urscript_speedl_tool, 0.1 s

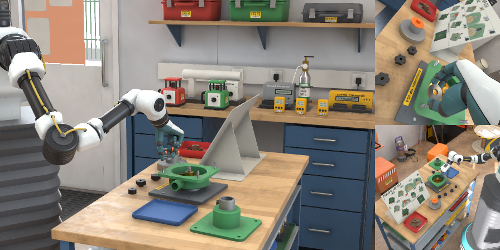R -66 483 1812, 0 100 0, 56 1 83, 28, tips 15 26 124, 24 68 125, 6 69 125, -10 43 56, -22 42 51. Base. Camera 615, 0 20 98, 100 -1 0

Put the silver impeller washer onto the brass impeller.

speedl(in_tool([-0.094, 0.092, 0.005, 0.01, 0.01, 0.70]), a=5)
rq_move(220)
set_thumb([0.000, 0.020, -0.010])
set_index([0.000, 0.000, 0.000])
set_middle([0.000, -0.015, -0.011])
set_ring([0.000, 0.000, 0.000])
set_little([0.000, 0.000, 0.000])
set_base([0.000, 0.000, 0.00])
